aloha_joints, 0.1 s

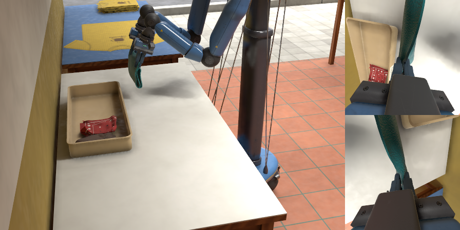R joints -11 8 123 -7 -110 -75, 508 -161 175, 37 -5 -93, 92 -13 37, 11. L joints -27 16 111 -7 -108 -74, 528 18 175, 36 -5 -93, -92 12 -36, 8. Torso joints 691. Base. Camera 934 1900 909, -26 -85 -47, -95 30 -2
[-0.470, 0.288, 1.944, -0.125, -1.877, -1.294, 0.08, -0.189, 0.142, 2.148, -0.127, -1.924, -1.308, 0.11, 0.691, 0.000, 0.000, 0.000]

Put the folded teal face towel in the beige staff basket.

[-0.390, 0.332, 1.874, -0.114, -1.787, -1.360, 0.06, -0.230, 0.229, 2.027, -0.151, -1.845, -1.282, 0.06, 0.691, 0.000, 0.000, 0.000]
